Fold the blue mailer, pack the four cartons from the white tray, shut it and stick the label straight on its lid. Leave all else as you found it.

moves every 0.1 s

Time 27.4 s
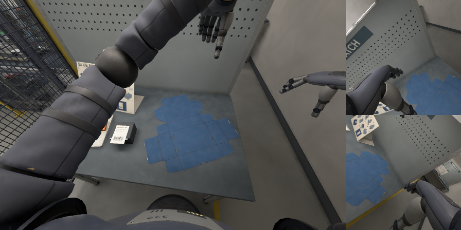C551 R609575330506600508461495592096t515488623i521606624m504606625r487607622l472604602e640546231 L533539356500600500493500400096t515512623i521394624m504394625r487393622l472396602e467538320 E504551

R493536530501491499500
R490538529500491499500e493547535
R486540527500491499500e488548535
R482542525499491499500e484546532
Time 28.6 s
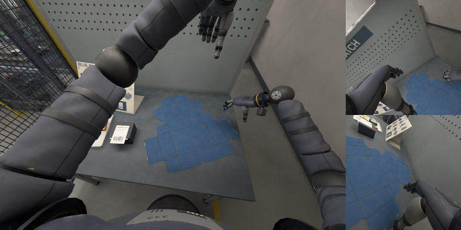C551 R581627356503600502428501570096t515488623i521606624m504606625r487607622l472604602e614599266 L533539356500600500493500400096t515512623i521394624m504394625r487393622l472396602e467538320 E504551

R473524503498494500500e476519510
R476520501498495500500e479515508
R480516501498495501500e482512506
R484512501499496500500e486509505
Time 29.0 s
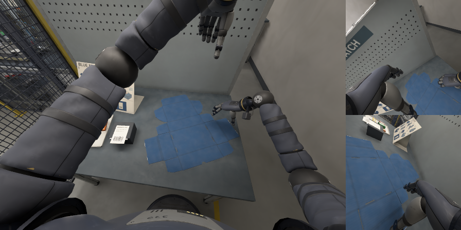C551 R570636357502600499422502563096t515488623i521606624m504606625r487607622l472604602e605606270 L533539356500600500493500400096t515512623i521394624m504394625r487393622l472396602e467538320 E504551

R488508500499498500500e491506503
R494505499e495503501
hold
R499500500
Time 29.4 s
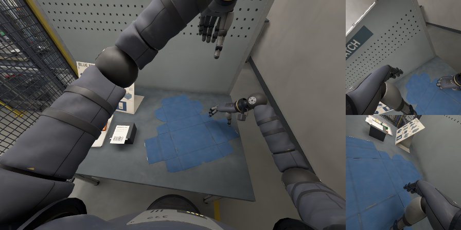C551 R567639357502600498421503561096t515488623i521606624m504606625r487607622l472604602e602608271 L533539356500600500493500400096t515512623i521394624m504394625r487393622l472396602e467538320 E504551

hold
R500500500500499500500
Rt500503501i500497501m500497500r500497500l500498501 L499501500t500497501i500503501m500503500r500503500l500502501
R500501500t500511501i500489501m500488500r500488500l500491504 L495513497500502500500t500489501i500511501m500512500r500512500l500509504e487507504
